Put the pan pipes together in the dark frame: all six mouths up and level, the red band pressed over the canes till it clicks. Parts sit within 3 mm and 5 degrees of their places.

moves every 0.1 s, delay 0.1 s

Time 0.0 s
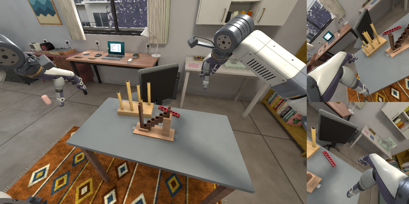C538 R556564368500600500524500597096t515488623i521606624m504606625r487607622l472604602e604553291 L417570347500600500476500403096t515512623i521394624m504394625r487393622l472396602e366572276

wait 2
Li501500500r500511501l500502501
Li502500500m501500500r500542494l502524507
Li502500500m502500500r502563467l506554496
Lr503549448l507560468
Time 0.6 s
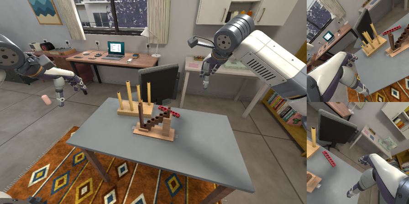C538 R556564368500600500524500597096t515488623i521606624m504606625r487607622l472604602e603553291 L417570347500600500476500403096t515512623i523395624m505394625r487425619l473412608e366572276

Ll505537455
Lr501503481l501510466
Ll500500486
Lt500499500i500501500m500501500r500500495l500499494
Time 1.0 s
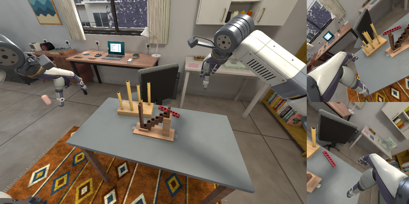C538 R556564368500600500524500597096t515488623i521606624m504606625r487607622l472604602e603553291 L417570347500600500476500403096t515512623i523394624m506394625r490460571l478462564e366572276

R503500499500501500500 L502500503t500488501i500515501m500512500
R509500497500502500500 L505501507500501500500
R517500495500504500500 L510501513500502500500t500486501i501513500m500512500
R525500492500505500500 L514501518500503500500t500488500i501511500m500512500e493433481
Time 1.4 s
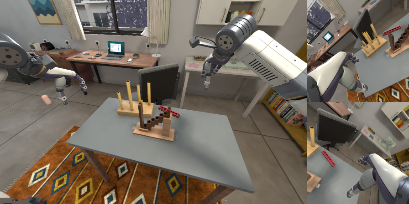C538 R559564367500600500526500597096t515488623i521606624m504606625r487607622l472604602e604553290 L418571349500600500475500403079t515501624i523409625m506405625r490460566l479461560e366570275

R530500491500506500500 L515501522500503500500t500487500i500512500m500512500e500416482
R538500488500508500500 L520501528500504500500t500488500i500512500m500512500e512418496
R545500487500510500500 L526501536501505499500t500489500i500505500m500512500
R551501486500512500500 L531501542501506499500t500497500i500505500m500505500
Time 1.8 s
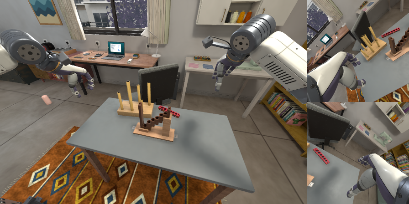C538 R572564363500600500535500594096t515488623i521606624m504606625r487607622l472604602e611554286 L424571359499600499471499404049t515486624i524423625m506420625r490460566l479461560e366541271

R554501485500512500500 L533501545501507500500t500498500m500504500
R555500484500512500500 L534500545501507500500t500501500i500501500m500501500
R555499483500513500500e522500473 L534500545500507499500t500491499i500504500m500506499r500499499l500500499
R555500483499513500500e520498473 L533502545500507499500t500499500i500501500m500501500r500499500l501500500
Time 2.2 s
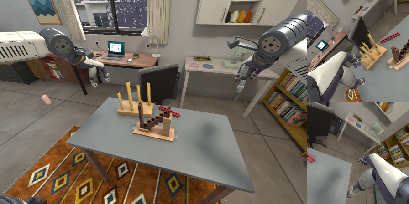C538 R593564357500600501550500587096t515488623i521606624m504606625r487607622l472604602e620556276 L437571376499600500462499407042t515483624i524426625m506425625r490460566l479461560e379521284

R555500483499513500500 L533504546501507499500t500491499i499505499m500505499r500500499l500500499
R552500484500511500500 L532508545501506500500t500502500i500498500m501498500r500500501l501500500
R547500486500510500500 L532510544501506500500t500502500
R537500489500508500500 L529513540501506500500l500500501
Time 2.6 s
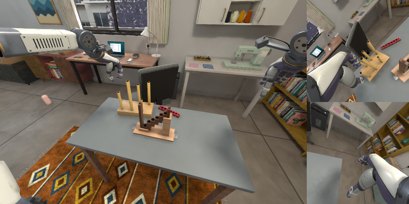C538 R614564350500600500564500577096t515488623i521606624m504606625r487607622l472604602e628555265 L450573394500600499454499411035t515478624i523428625m506428625r490460566l479461559e394518300

R525500492500506499500 L525516535501506499500
R513500496500503499500 L517516526500504499500
L510513516500503500500
L505507508
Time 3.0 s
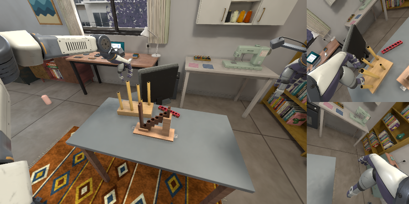C538 R623564347500600500569500572096t515488623i521606624m504606625r487607622l472604602e630556261 L459579406500600499448499415039t515480624i524426625m507426625r490460567l479461560e407523313

L502503502
hold
hold
hold
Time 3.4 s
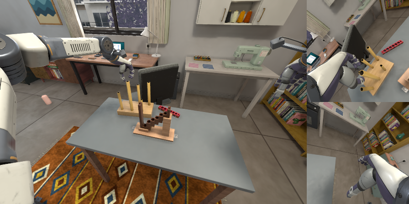C538 R623564347500600500569500572096t515488623i521606624m504606625r487607622l472604602e630556261 L460580408500600500447500415039t515480624i524426625m507426625r490460567l479461560e409524316

L499504500t500495500i500505500m500504500
L499509500
L500517499t500495500i500505500m500504500
L500522500t500496500i500505500m500504500
L500521500t500497500i500505500m500504500
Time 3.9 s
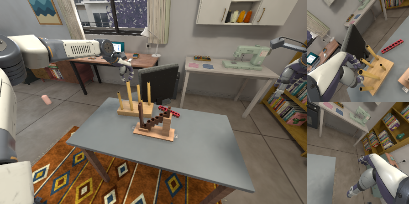C538 R623564347500600500569500572096t515488623i521606624m504606625r487607622l472604602e630556261 L459583408500600500447500415030t515475624i524431625m507430625r490460567l479461560e408525316

L500515500t500497500i500505500m500504500
L500507500t500496500i500505500m500504500
Li500505500m500504500
Lt500496500i500505500m500504500
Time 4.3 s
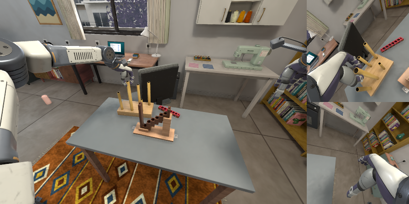C538 R623564347500600500569500572096t515488623i521606624m504606625r487607622l472604602e630556261 L460590407500600500447500415020t515472624i524437626m507435625r490460567l479461560e408528316

Lt500501500i500502500m500504500
L500500500i500500499m500505500
Lt500493498i499504498m499502499r500500499l500500499
Lt501485496i499507498m499503498r500500497l501500497
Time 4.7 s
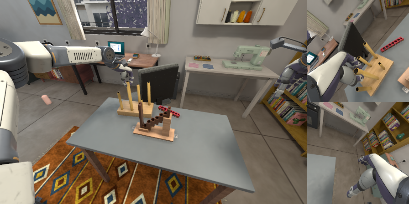C538 R623564347500600500569500572096t515488623i521606624m504606625r487607622l472604602e630556261 L460590407500600500447500415017t515472625i524440626m507439625r490460567l479461560e408528317

Lt501488497i499505499m500501498
Lt501489497i499506498m500504498r500500497l501499497
Lt501489497m500505498r500500497l501500497
Lr500500497l500500498
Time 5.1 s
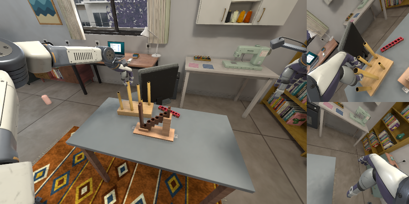C538 R623564347500600500569500572096t515488623i521606624m504606625r487607622l472604602e630556261 L460590407500600500447500415014t515469624i524442625m506439625r490460562l479461556e408528317

L500497500t501488497i499506498r500500497l500500498
L500491500m500505498r500500497l500500498
L500482500t501487496i498507498l500499498
L501474499m500506498r500499497l500499498
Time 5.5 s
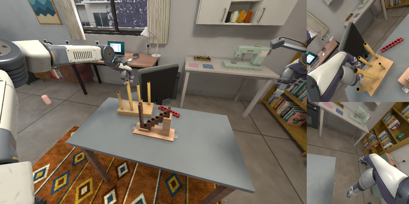C538 R623564347500600500569500572096t515488623i521606624m504606625r487607622l472604602e630556261 L459587407500600500447499415013t515468624i524442625m506438625r491460559l479460553e408527316

L505467495
L512463487r499499498l500499499
L522468476t502487496m500507497r499499499l500499499
L533480466i499508497
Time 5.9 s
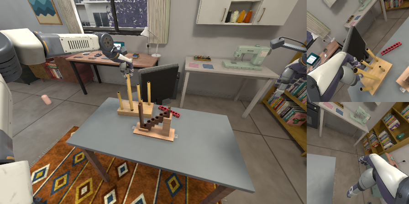C538 R623564347500600500569500572096t515488623i521606624m504606625r487607622l472604602e630556261 L463575404500600500447500415013t515468624i524442625m506438625r490459557l479459552e408522314

L539496460t502486496r500498499l500499499e500481488
L542507459t502485495m499508497e500489493
L540514461e501495497
L536515466e502499500
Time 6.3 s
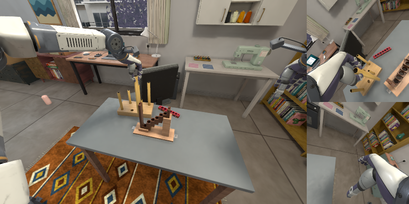C538 R623564347500600500569500572096t515488623i521606624m504606625r487607622l472604602e630556261 L478574389499600500447500415013t515468624i524442625m506438625r490457556l478458551e408515309

L528512473e501502502
L519509481e500504503
L510505489e499503502
hold
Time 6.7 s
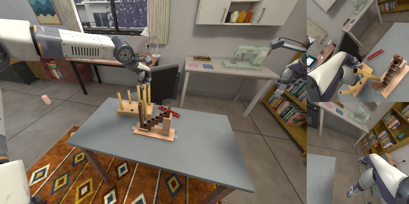C538 R623564347500600500569500572096t515488623i521606624m504606625r487607622l472604602e630556261 L488578379499600500447500415013t515468624i524442625m506439625r490457556l478458551e409515310

hold
hold
L499501496500500499500
L498501491
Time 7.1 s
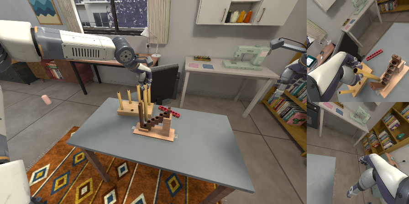C538 R623564347500600500569500572096t515488623i521606624m504606625r487607622l472604602e630556261 L488579378500600500447500415013t515468624i524442625m506439625r490457556l478458551e409516310

L497502483501500500500
L496502478502500500500
L496503479502500500500
L497502486
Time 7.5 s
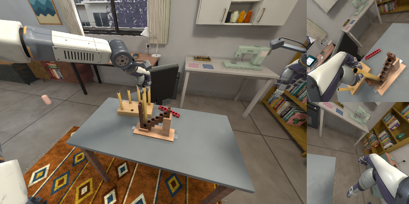C538 R623564347500600500569500572096t515488623i521606624m504606625r487607622l472604602e630556261 L487580371500600502447502415013t515468624i524442625m506439625r490457556l478458551e406514307

L499501493
hold
hold
Lt501485496i498509497
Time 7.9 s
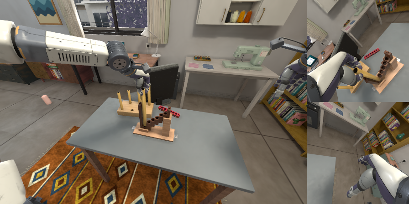C538 R623564347500600500569500572096t515488623i521606624m504606625r487607622l472604602e630556261 L487580369500600502447502415013t515468624i524442625m506439625r490457556l478458551e404513305

hold
hold
L499501501
L499503501
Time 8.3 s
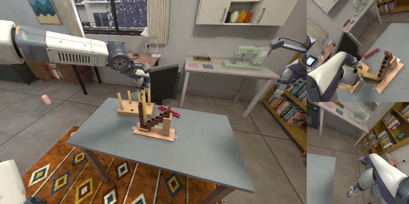C538 R623564347500600500569500572096t515488623i521606624m504606625r487607622l472604602e630556261 L487580369500600502447502415013t515468624i524443625m506439625r490457556l478458551e404514305

L500505500
L500506500
L500506500
L500500500
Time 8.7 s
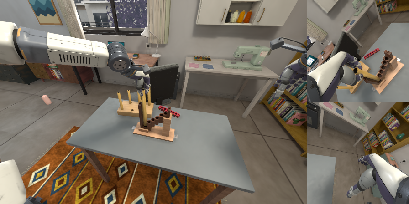C538 R623564347500600500569500572096t515488623i521606624m504606625r487607622l472604602e630556261 L487581369501600502447502415013t515468624i524443625m506439625r490457556l478458551e404514306

hold
hold
hold
hold
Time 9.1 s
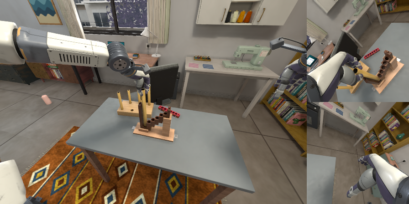C538 R623564347500600500569500572096t515488623i521606624m504606625r487607622l472604602e630556260 L487581369500600502447502415013t515468624i524443625m506439625r490457556l478458551e404514305

hold
L499498500
L499496500
hold
hold
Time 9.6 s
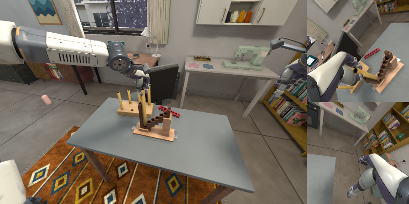C538 R623564347500600500569500572096t515488623i521606624m504606625r487607622l472604602e630556261 L486580369500600502447502415013t515468624i524443625m506439625r490457556l478458551e404514305

hold
hold
hold
L500501498
L500502497
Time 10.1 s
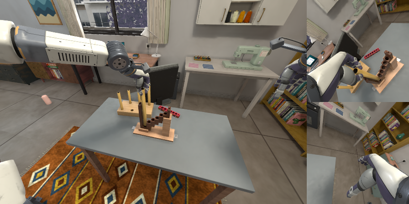C538 R623564347500600500569500572096t515488623i521606624m504606625r487607622l472604602e630556261 L486580369500600502447502415013t515468624i524443625m506439625r490457556l478458551e404514305

L500504498
L500506499
L500507500
L500506500
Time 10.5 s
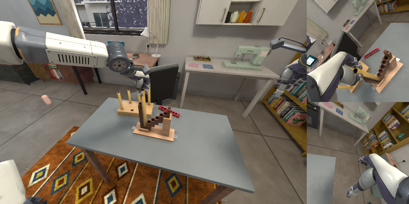C538 R623564347500600500569500572096t515488623i521606624m504606625r487607622l472604602e630556261 L486581368500600502447502415013t515468624i524443625m506439625r490457556l478458551e404514305

L500506500
L500506500
L500506500
L500506500
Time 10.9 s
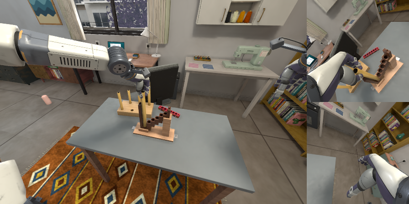C538 R623564347500600500569500572096t515488623i521606624m504606625r487607622l472604602e630556261 L486584368500600502447502415013t515468624i524443625m506439625r490457556l478458551e404514306

L500506500
L500506500
L500506500
L500505500
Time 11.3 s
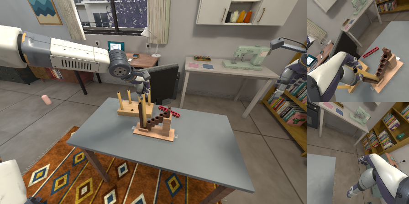C538 R623564347500600500569500572096t515488623i521606624m504606625r487607622l472604602e630556261 L486587368500600502447502415013t515468624i524443625m506439625r490457556l478458551e404515307

hold
Lt503485495i497509496
hold
hold
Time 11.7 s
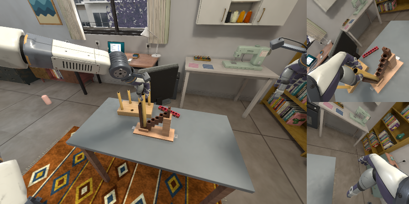C538 R623564347500600500569500572096t515488623i521606624m504606625r487607622l472604602e630556261 L486588368500600502447502415013t515469624i523443625m506439625r490457556l478458551e404515307

Lt501492498i499505499m500503499
Lt499500500i501500500m500499500
Lt500502500i501498500m500498500
Lt500504500i500496500m500496500
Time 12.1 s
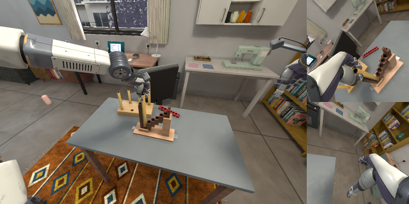C538 R623564347500600500569500572096t515488623i521606624m504606625r487607622l472604602e630556261 L486588368500600502447502415015t515470624i524442625m506438625r490457556l478458551e404515307

Lt500510500i501487500m500490500r500501502l500501501
Lt500510500i500487500m500489500r500503503l501503503
Lt500506500m501493500r500501505l500501504
Lm501498500r500501504l500501503
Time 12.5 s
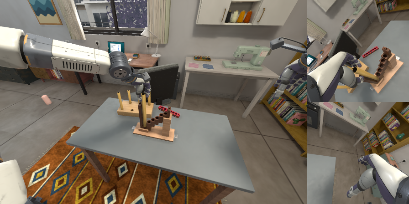C538 R623564347500600500569500572096t515488623i521606624m504606625r487607622l472604602e630556261 L486588368500600502447502415036t515479624i524429625m506427625r490459558l478460553e404515307

Ll501501506
Lr500500502
Lr500500502
Lr500500502
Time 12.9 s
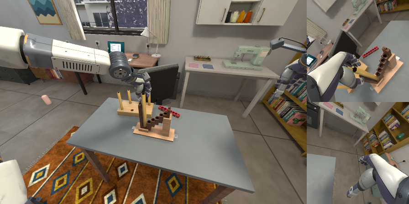C538 R623564347500600500569500572096t515488623i521606624m504606625r487607622l472604602e630556261 L486588368500600502447502415038t515480624i524427625m507427625r490459562l479461558e404515307

L500497500r500500502
L500492500r500500502
L500482500r500500502
L500472501
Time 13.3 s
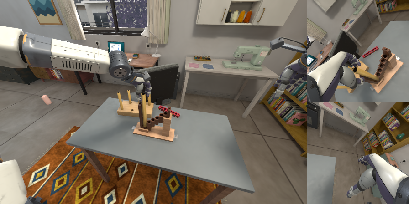C538 R623564347500600500569500572096t515488623i521606624m504606625r487607622l472604602e630556261 L486586368500600502447502415038t515480624i524427625m507427625r490459565l479461559e404514306

L501471511
L502481530
L503495546499500500500t500499500
L503504554
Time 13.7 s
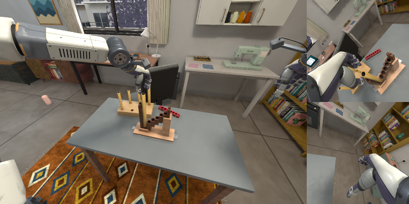C538 R623564347500600500569500572096t515488623i521606624m504606625r487607622l472604602e631556261 L487576376500600502447502415038t515480624i524427625m507427625r490459566l479461559e408514309

L503507552499500500500
L503506545
L502504534500500500500
L501503523
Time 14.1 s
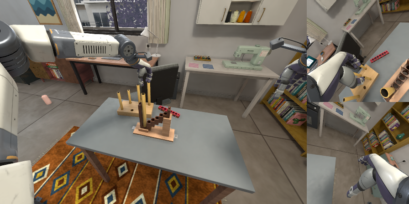C538 R623564347500600500569500572096t515488623i521606624m504606625r487607622l472604602e630556260 L488578393500600500447500415037t515479624i524427625m507427625r490459566l479461559e415520316

L501502513
hold
hold
hold
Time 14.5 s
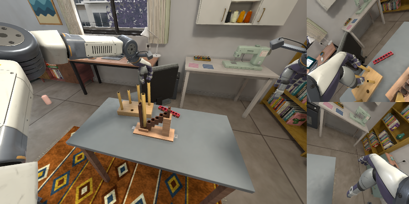C538 R623564347500600500569500572096t515488623i521606624m504606625r487607622l472604602e630556260 L488579400500600500447500415037t515479624i524427625m507427625r490459566l479461559e419523319

L500500500
hold
hold
L498500500 B500500499
L495500500500499500500 B500499497
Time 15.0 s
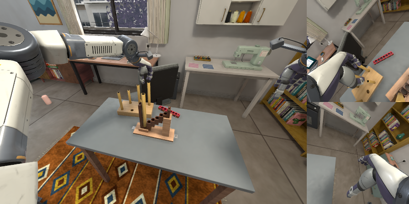C538 R623564347500600500569500572096t515488623i521606624m504606625r487607622l472604602e630556261 L488579400500600500447500415037t515479624i524427625m507427625r490459566l479461559e419522319

L491499500 B500499494
L488499500500498500500 B500499492
L485500499500498500500 B500499490
L482501499500497500500 B500498489
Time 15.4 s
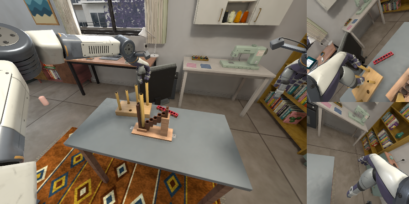C538 R623564347500600500569500572096t515488623i521606624m504606625r487607622l472604602e630556261 L484579400500600500449500414037t515479624i524427625m507427625r490459566l479461559e416522318

L480501499500497500500 B500497487
L477499499500497500500 B500497485
L475499498500497500500 B500497483
L472500497500496500500 B500497481
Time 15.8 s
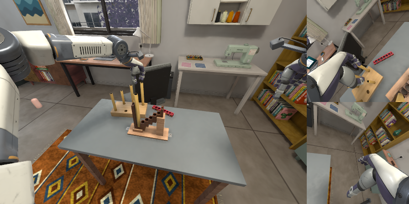C538 R623564347500600500569500572096t515488623i521606624m504606625r487607622l472604602e630556261 L476579399500600501452501412037t515479624i524427625m507427625r490459566l479461559e411522315

L469501497500495500500 B500497480
L468500496500495500500 B501496479
L466500495500495501500 B501496478
L466500495500495501500 B500496476
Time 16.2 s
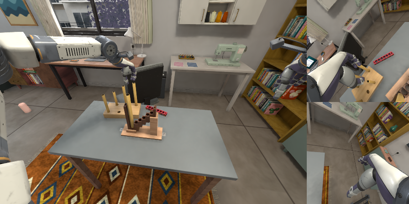C538 R623564347500600500569500572096t515488623i521606624m504606625r487607622l472604602e630556262 L464579398501600501458501409037t515479624i524427625m507427625r490459566l479461559e403523311

L465500494500495500500 B500496476
L463499492500495500500e475509485 B501496476
L463500492499495500500 B501496476
L463501492499495500500 B501496475
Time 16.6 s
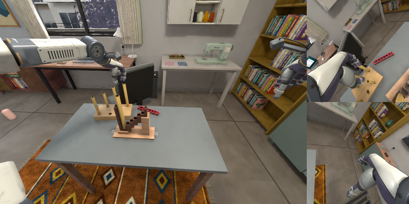C538 R623564347500600500569500572096t515488623i521606624m504606625r487607622l472604602e630556262 L449579395500600501464501407037t515479624i524427625m507427625r490459566l479461559e393525305

L464500491500495500500 B501496475
L464499490500495500500 B501495476
L466499489500495500500 B501495477
L467500489500495500500 B501496477
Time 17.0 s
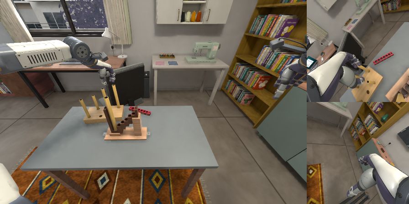C538 R623564347500600500569500572096t515488623i521606624m504606625r487607622l472604602e630556262 L435579391500600500471501404037t515479624i524427625m507427625r490459566l479461559e385528298

L468501489500496500500 B501497478
L469501490500496500500 B501497479
L471501489500496500500 B501497480
L474499489500496500500 B501497481
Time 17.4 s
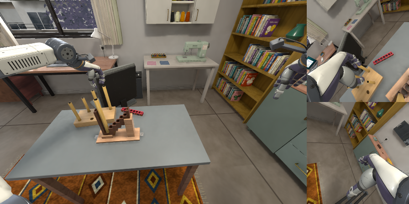C538 R623564347500600500569500572096t515488623i521606624m504606625r487607622l472604602e630556261 L423580387500600501477501403037t515479624i524427625m507427625r490459566l479461559e377533290

L477499490499496501500 B501497483
L479500491500497501500 B501497485
L482501492500497500500 B500498487
L484501493 B500498489
